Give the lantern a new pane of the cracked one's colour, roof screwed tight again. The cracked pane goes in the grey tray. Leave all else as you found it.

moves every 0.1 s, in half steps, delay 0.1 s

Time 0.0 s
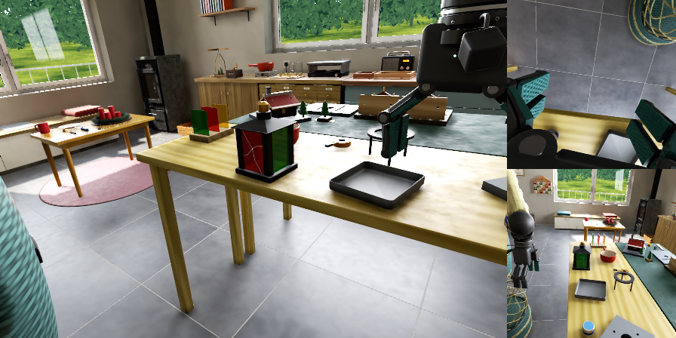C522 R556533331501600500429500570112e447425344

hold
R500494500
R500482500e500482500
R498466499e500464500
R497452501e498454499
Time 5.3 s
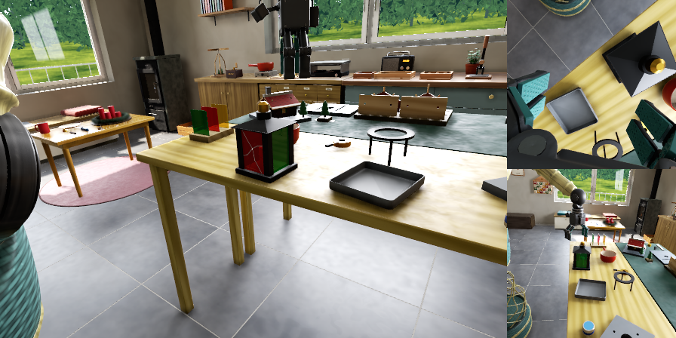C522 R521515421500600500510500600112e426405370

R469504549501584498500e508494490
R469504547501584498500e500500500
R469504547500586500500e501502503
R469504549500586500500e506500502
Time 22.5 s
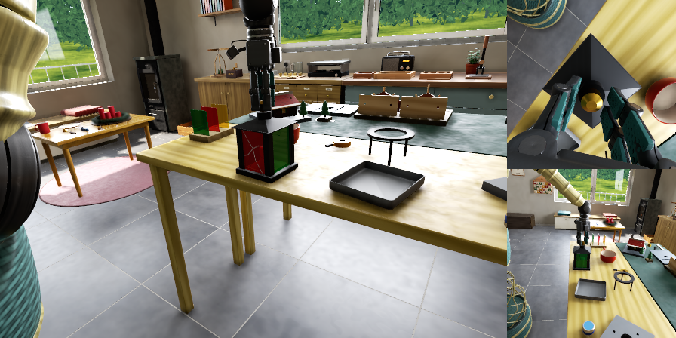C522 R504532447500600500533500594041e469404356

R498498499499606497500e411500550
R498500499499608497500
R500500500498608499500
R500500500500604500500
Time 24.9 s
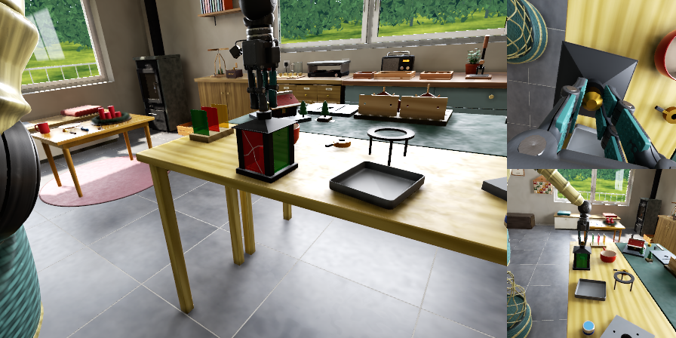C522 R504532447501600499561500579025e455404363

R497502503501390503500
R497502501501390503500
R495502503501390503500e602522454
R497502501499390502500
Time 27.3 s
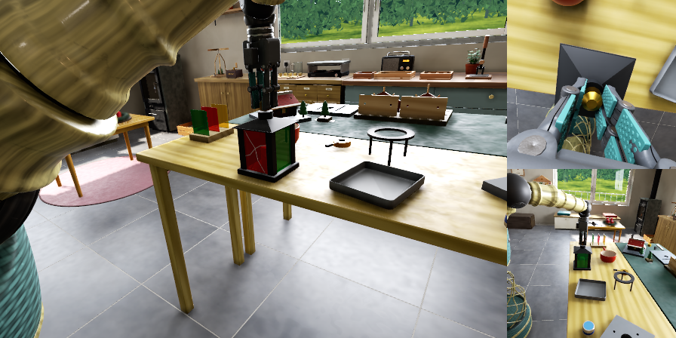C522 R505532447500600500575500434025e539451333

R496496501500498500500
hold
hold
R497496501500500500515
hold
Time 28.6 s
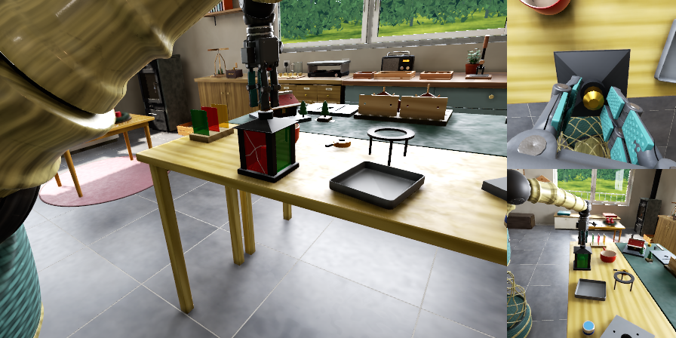C522 R505532447500600500548500412040e536447334

R499500502500604500500
R497498501500602500500e466458506
R498498499500602500500
R500500500500604500500
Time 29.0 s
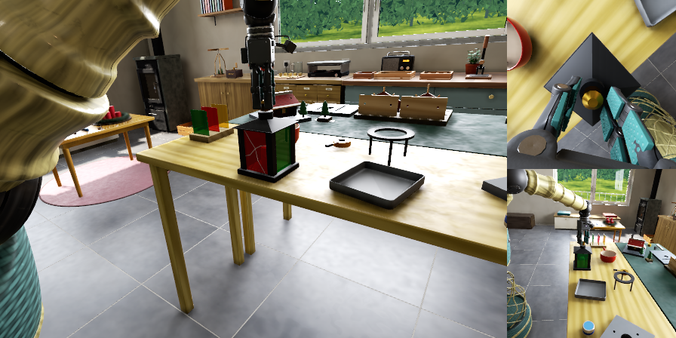C522 R504532447500600500465500406040e528436335

R500500500500604500500e454452512
R497500501498604499500
R498500499498604499500e446452516
R500498500501604498500
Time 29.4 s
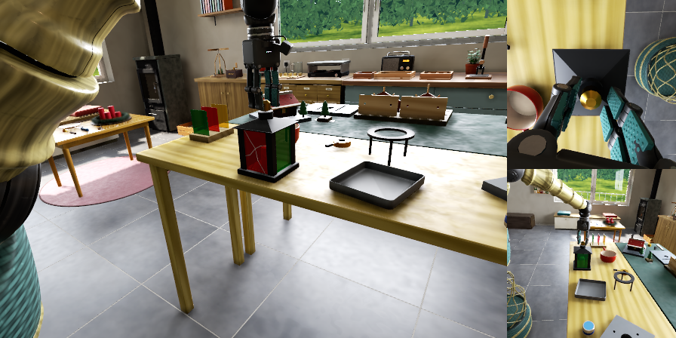C522 R505532447499600500414499449040e520428337

R498500499501602498500
R498498499500602500500e434454522
R497500501500602500500
R500500500500604500500e425460528
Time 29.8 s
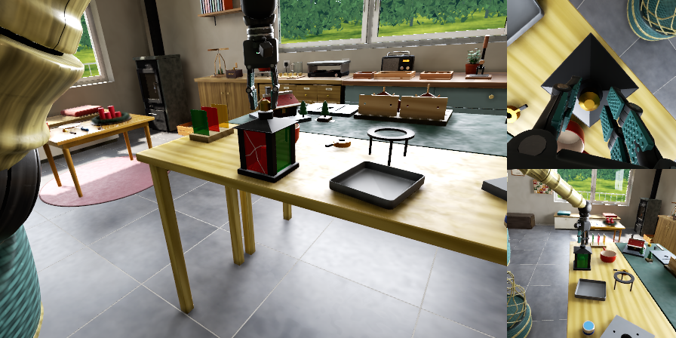C522 R505532447500600500403500524040e506418340

R500500500498604499500
R500498500498604499500e419466534
R500498500499604497500
R500500500501602498500e418474538
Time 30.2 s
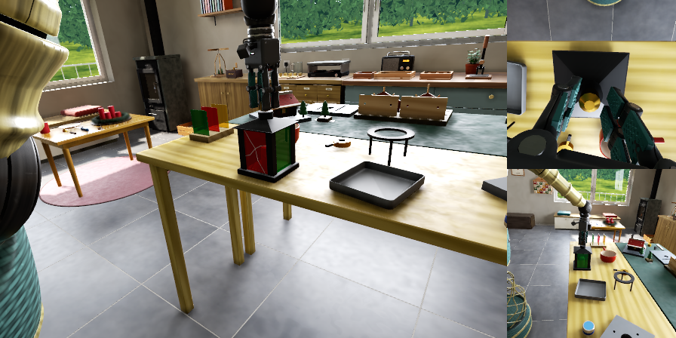C522 R505532447500600500448500585040e489409347

R497500501500602500500
R500502500500604500500
R500500500498600499500
R498500499498584499500e431494536
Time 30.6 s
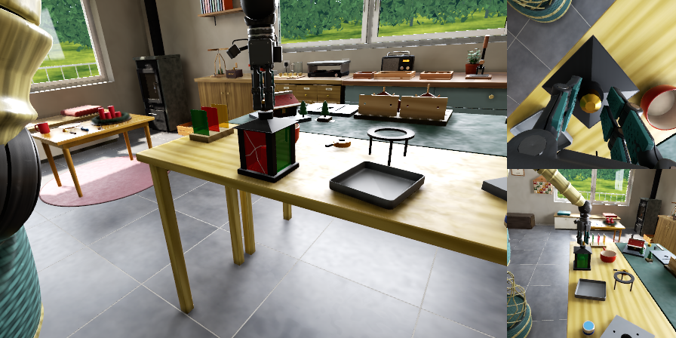C522 R505532447500600500522500598040e470404355

R500500500500562500500
R503500499500534500500
hold
hold
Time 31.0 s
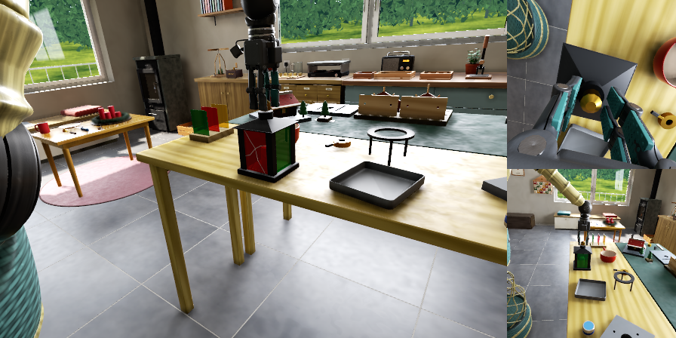C522 R505532447499600500564500577040e459404361

hold
R501500496
R501500496
hold
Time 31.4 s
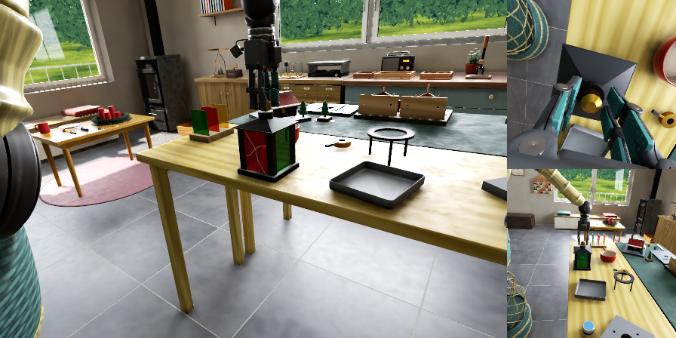C522 R505532447500600500564500577040e459404361

hold
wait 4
R498498499
hold
hold
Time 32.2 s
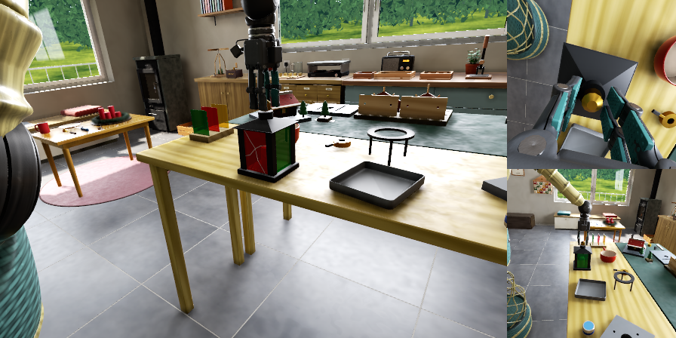C522 R505532447500600500564500577040e459404361

hold
R499500502500500500460
hold
hold
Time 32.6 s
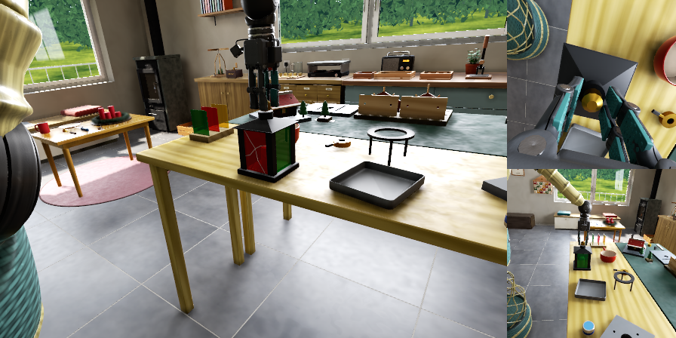C522 R505532447500600500564500577026e459404361

hold
R499500497501496498500
R499500497500476500500
R499502497500448500500
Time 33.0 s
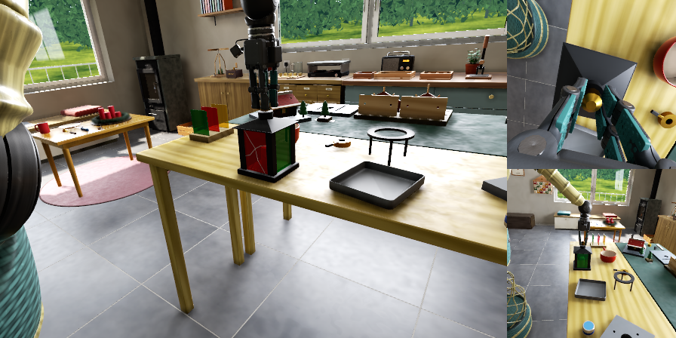C522 R505532447500600500561500579025e459404361

R499502497500422500500e569504464
R498502499500404500500
R498502499501398503500
R498502499501396503500
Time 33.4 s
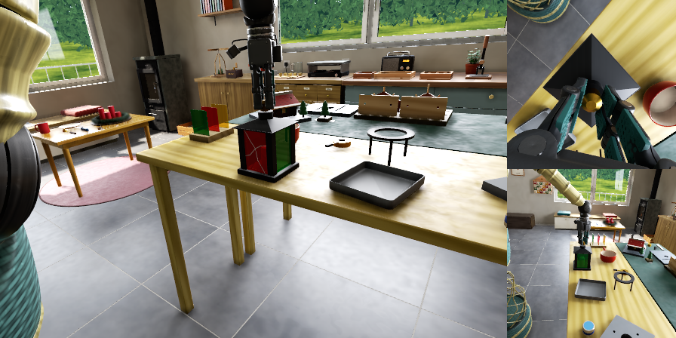C522 R505532447501600500507500600025e471404355

R500502500499394502500e598528455
R500502500499394502500
R500502500501396503500
R497502501499396502500e587542466
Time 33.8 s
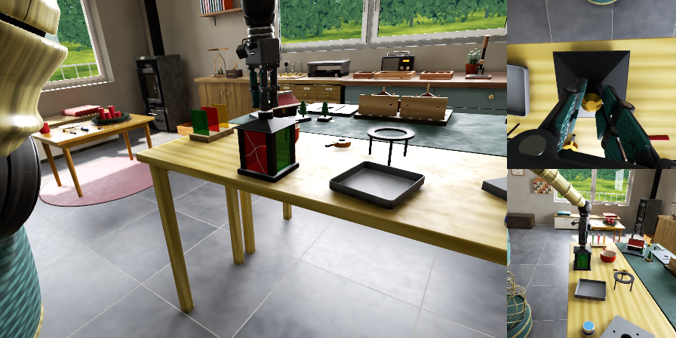C522 R505532447500600500428500570025e494411344

R497502501499396502500
R499502502499396502500
R499502502502394501500e576550475
R499500502500394500500
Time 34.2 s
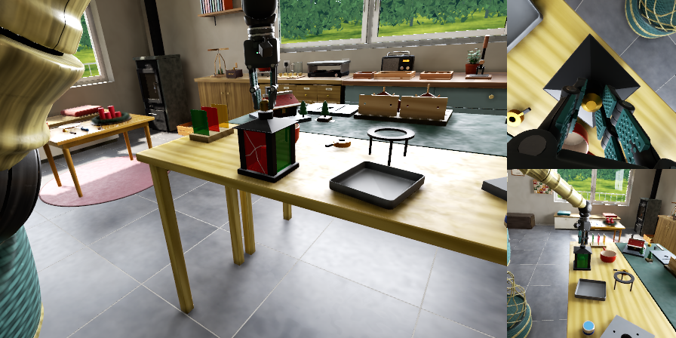C522 R505532447500600500400500510025e507418340

R499500502499396502500e568554481
R497500501499396502500
R497500501502396501500
R497500501502396501500e551552486
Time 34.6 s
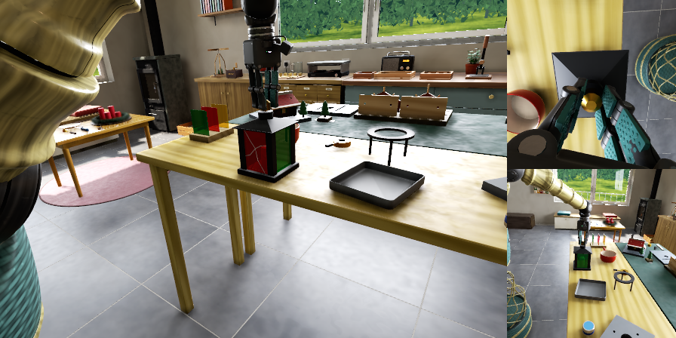C522 R505532447500600500429500430025e523431335

R497500501500396500500
R500500500500396500500e545552492
R498498499500396500500
R498498499499398502500
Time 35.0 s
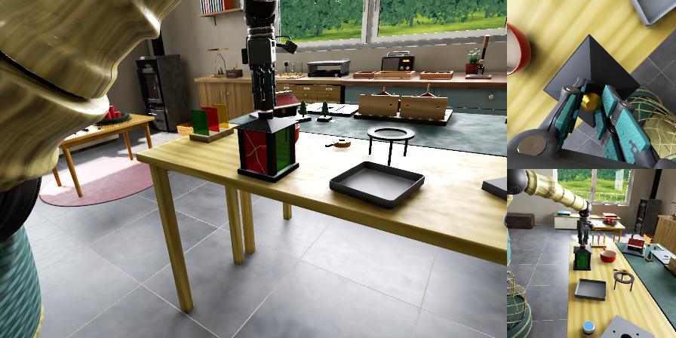C522 R505532447500600500499500400025e533442334

R499498502499398502500e530542498
R499496502500398500500
R498496499500414500500
R498496499500434500500e518526498
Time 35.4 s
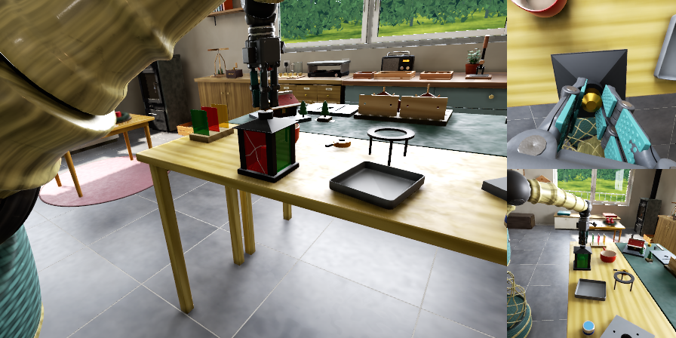C522 R505531447500600500565500424025e538449333

R498498499500462500500
R500498500
hold
hold
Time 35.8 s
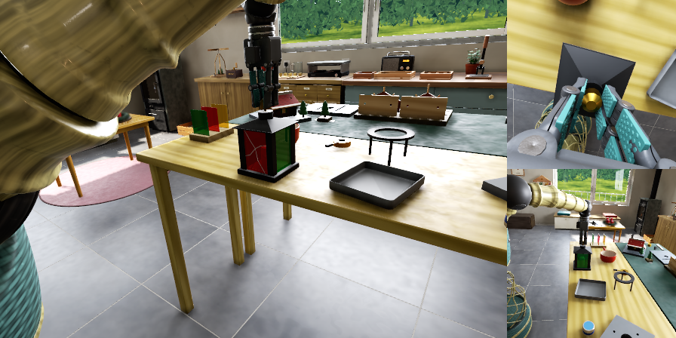C522 R505531447500600500577500436025e540452333

R500484500
R506468500500504500500
R531462502500510500500
R562468504500514500500
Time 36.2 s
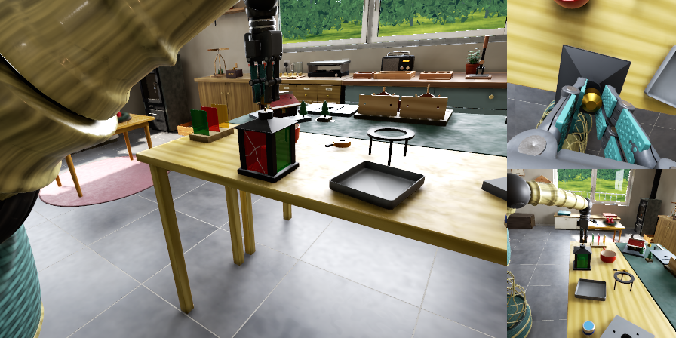C522 R508526447500600500574500433025e539450331

R593482506500516500500
R614494507500518500500e516524489
R620502507501520498500e517526493
R616512505501520498500e513524498
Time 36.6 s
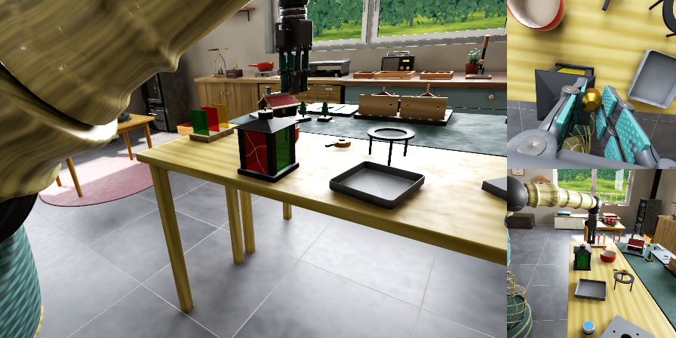C522 R528524448499600500566501425025e541453329

R595534505499520497500e513524504
R568562504499520497500
R537594504501520498500
R512614502501520498500
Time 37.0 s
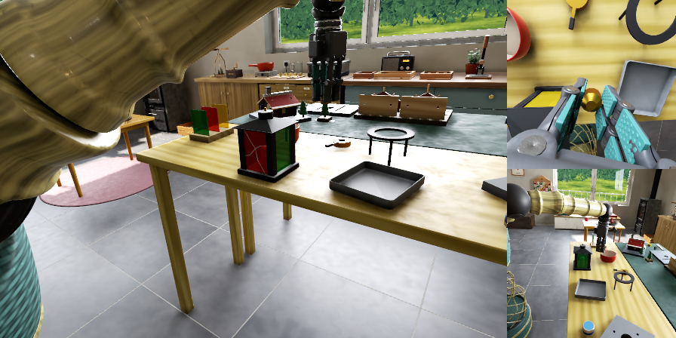C522 R546533450499600499554500416025e544458330

R500620500501518498500e514536515
R496622499501518498500e515540518
R498614499502518501500e513536519
R498600499502516501500e509532522
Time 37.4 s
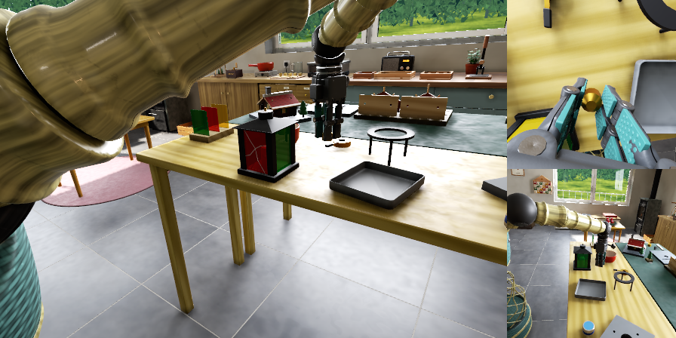C522 R547562450500600499540500409025e548468335

R496572499500510500500
R496550499500506500500
R498532499
R498524499
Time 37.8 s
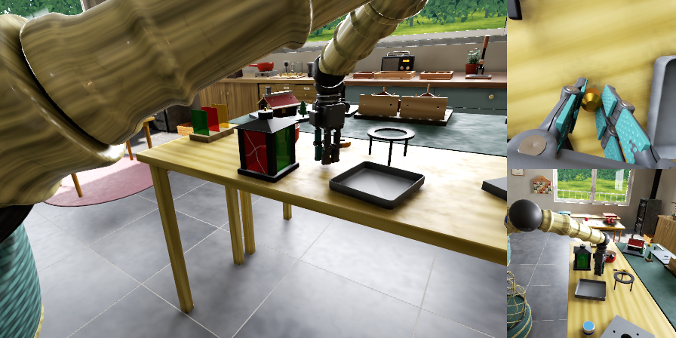C522 R547575449500600500535500406025e548471338

hold
R498510499
R497510501
hold
R497510501500500500528
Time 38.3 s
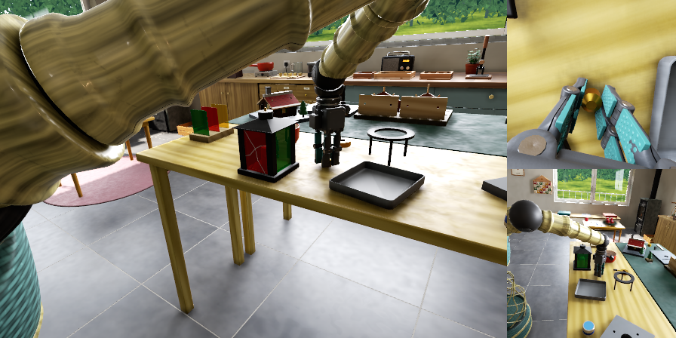C522 R547575449500600500535500406025e548472338

hold
hold
hold
R499494497
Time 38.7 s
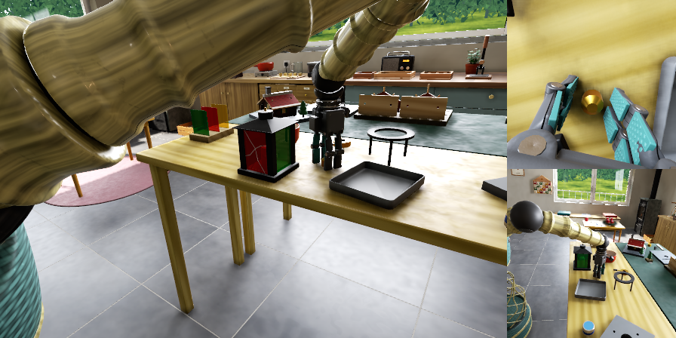C522 R547577450499600500535500406053e548472339

R501480498
R500460500
R499432502501502498500e495480484
R497408501501506498500e492472478
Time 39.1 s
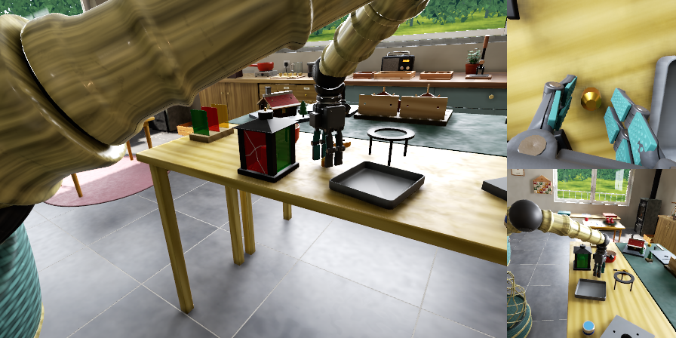C522 R547571449499600500535500406053e548469336

R498394499500508500500e488464479
R500388500498508499500e486460480
R500386500498508499500e484460484
R496388501500508500500e484460486
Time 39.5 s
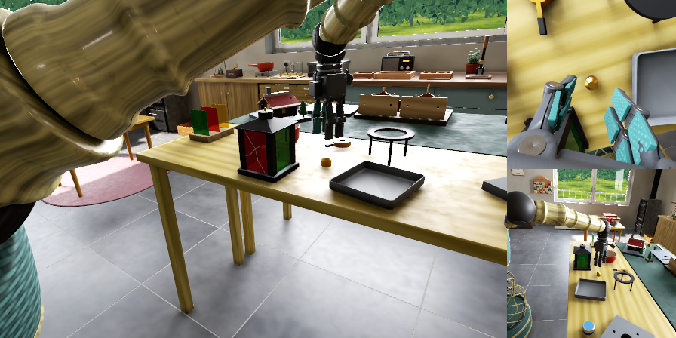C522 R547548449500600500530500405053e545461332

R481398500500510500500e482462490
R463412498498510499500e481464494
R434442497498510499500
R408470496500510500500
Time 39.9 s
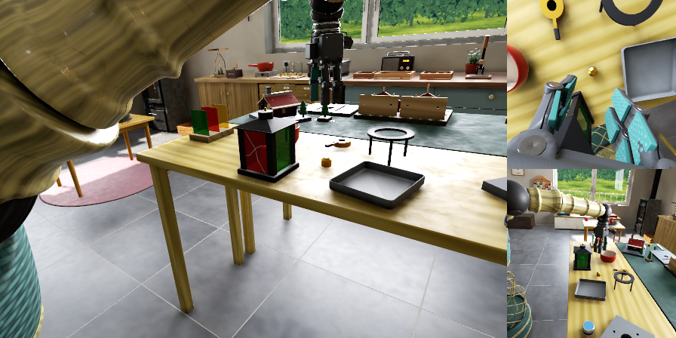C522 R542528449500600500523500403053e541453329

R392490495500508500500
R386500493499508502500
R393504493499508502500e482476511
R405504495499506502500e485482514
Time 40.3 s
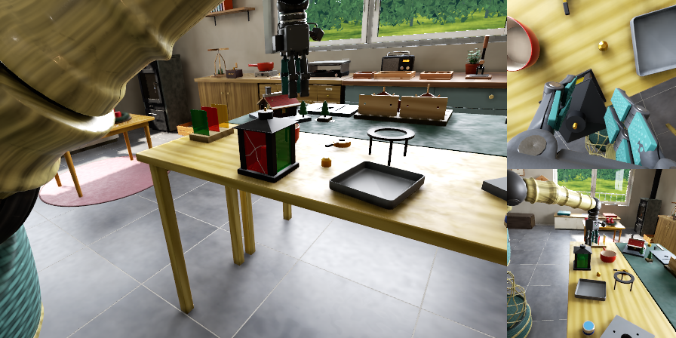C522 R519526447500600500516500401053e537446330

R429502497499504502500e487484513
R453502497500504500500e491488508
R475500498e494494504
R492500499
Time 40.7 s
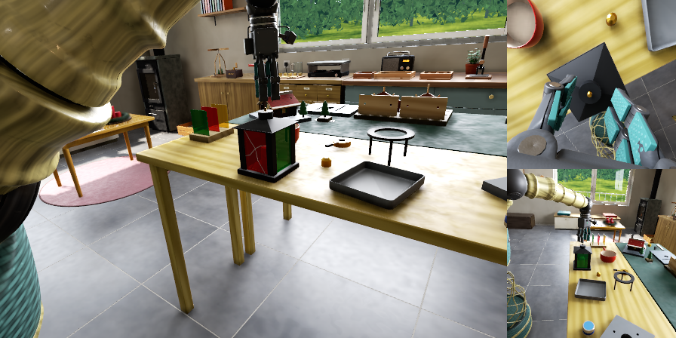C522 R506527446501600500513500401053e534444332

R499500502499500502500
R499500502
R498502499
R498516499
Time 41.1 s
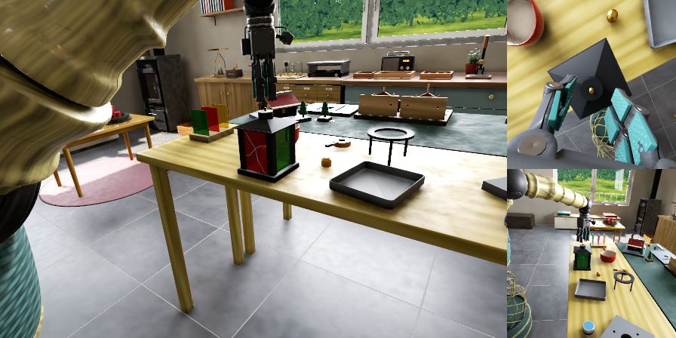C522 R505527447500600500513500401053e534443332

R500532500
R501540503
R501538503
R498534499
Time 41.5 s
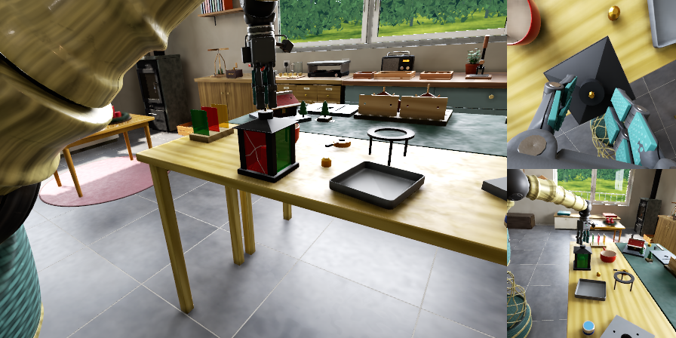C522 R505532447500600500513500401053e535445334

R498528499
R498516499
hold
hold
